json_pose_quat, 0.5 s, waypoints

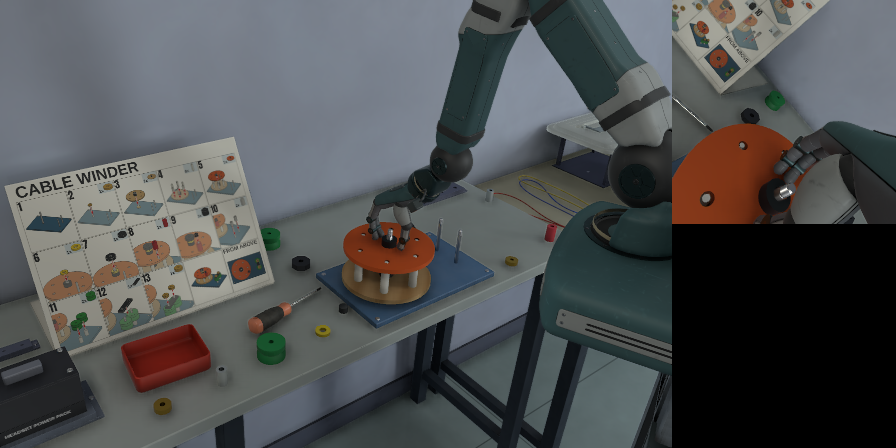R 495 -105 118, 0 -2 -100, 97 -25 1, 45, tips 15 17 124, 24 77 126, 6 76 125. Base. Camera 41 937 787, 42 -76 -49, -86 -50 3
{"arm": {"position": [0.495, -0.105, 0.118], "rotation": [0.007, 0.789, 0.614, -0.004], "gripper": 0.045, "thumb": [0.015, 0.017, 0.124], "index": [0.024, 0.077, 0.126], "middle": [0.006, 0.076, 0.125]}, "base": [0.000, 0.000, 0.000]}

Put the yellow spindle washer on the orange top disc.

{"arm": {"position": [0.495, -0.105, 0.154], "rotation": [0.008, 0.789, 0.614, -0.005], "gripper": 0.044, "index": [0.024, 0.076, 0.126], "middle": [0.006, 0.077, 0.125]}}
